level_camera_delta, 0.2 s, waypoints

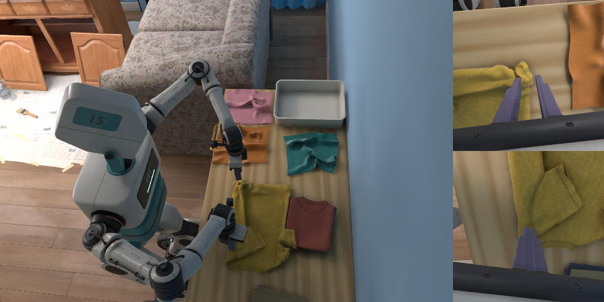R -142 1426 622, 1 100 0, 95 -1 -33, 0. L -109 1417 944, -1 100 0, 5 0 100, 28. Base. Camera 1493, -9 79 60, 99 11 0

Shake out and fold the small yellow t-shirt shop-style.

R492500500500498501504 L499504501500504500500 B500500500
